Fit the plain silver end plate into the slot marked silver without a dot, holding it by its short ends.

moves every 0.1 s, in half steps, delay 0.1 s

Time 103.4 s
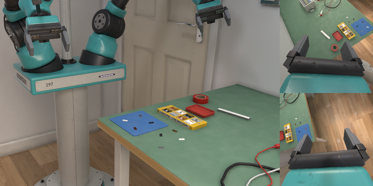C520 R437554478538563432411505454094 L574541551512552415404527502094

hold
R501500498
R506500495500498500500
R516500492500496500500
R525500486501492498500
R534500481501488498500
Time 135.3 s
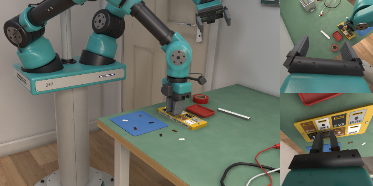C520 R535610498500600499557499418022 L574541551512552415404527502094

hold
hold
R500500500500500500497
R500500500500500500496
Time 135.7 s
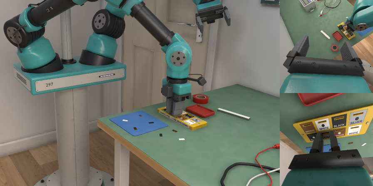C520 R535610498500600499557499418019 L574541551512552415404527502094

hold
R500500500500500500497
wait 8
R500498500500498500495
R502496501
R503498502500496500500
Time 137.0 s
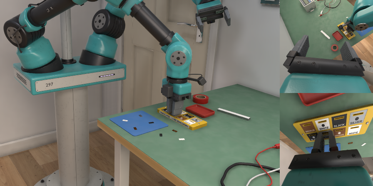C520 R535609498500600499557499418016 L574541551512552415404527503094

R503500502500494500500
hold
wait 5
R499502502
R499504502
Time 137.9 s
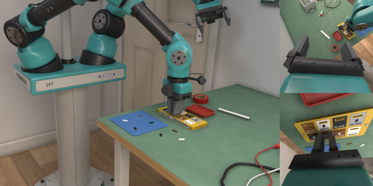C520 R535610498500600499559499420016 L574541551512552415404527502094

R500504500
R500504500
R500504500
R500506500
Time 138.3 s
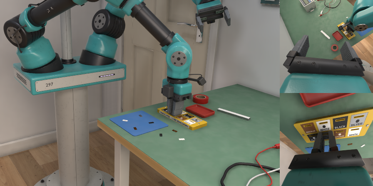C520 R535610499500600499559499420016 L574541551512552415404527502094

R500506500
R500504500
R500500500
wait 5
R500500500500500500510
R500500500500500500508
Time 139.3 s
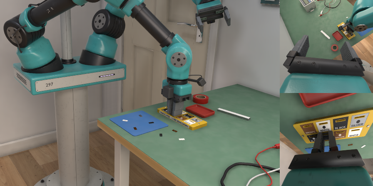C520 R535611499500600499559499420016 L574541551512552415404527502094

hold
hold
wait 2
R500492500500500500516
R500482500
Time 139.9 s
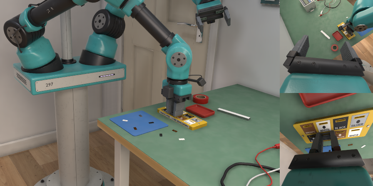C520 R535611499500600499559499420024 L574541551512552415404527502094

R496468499501500498500
R491462498505502494500
R485462496508506486500
R479468494513508480500
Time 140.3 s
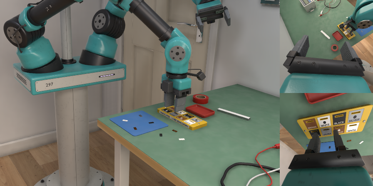C520 R534604498504600502558499419040 L574541551512552415404527503094

R475468494516510475500
R472470494516510475500
R472470494516510475500
R474470495516510475500
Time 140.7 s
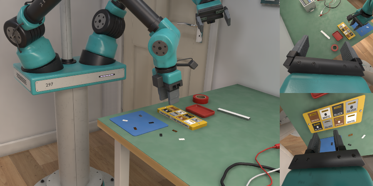C520 R528597497522597512552498415040 L574541551512552415404527503094

R475472494516510475500
R475472494516510475500
R479478494513508480500
R487482498508506486500
